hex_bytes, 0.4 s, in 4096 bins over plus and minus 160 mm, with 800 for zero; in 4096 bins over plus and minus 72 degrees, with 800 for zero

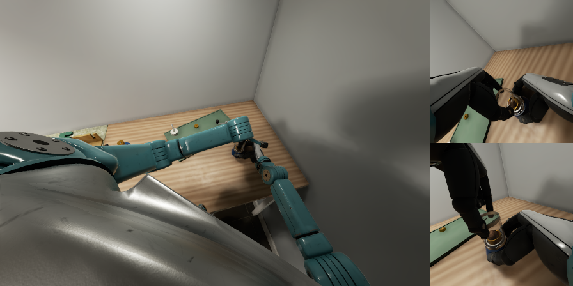R 120 580 383, -71 58 41, 51 0 86, 48, tips 15 13 124, 21 74 125, 4 78 125. L 114 518 385, 0 100 1, -23 1 -97, 26, tips 15 -18 124, 15 -74 125, 6 -44 69. Base. Head 30 54. Camera 605, 0 81 59, 100 0 0

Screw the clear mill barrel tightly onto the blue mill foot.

800800800800800800A6380080080080080080080080080081180C809802803C99E148008008008008008008007FF7D9800800800800800
